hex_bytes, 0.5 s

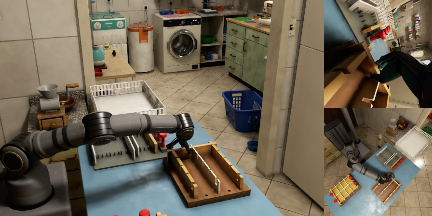R 89 685 1202, 36 92 16, -29 -6 96, 16, tips 12 25 105, 20 54 106, 5 54 106. Base. Camera 752, -1 39 92, 100 2 0

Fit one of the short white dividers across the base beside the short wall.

7818596998177FF834B9F80D8038008017F4801800800800800800800
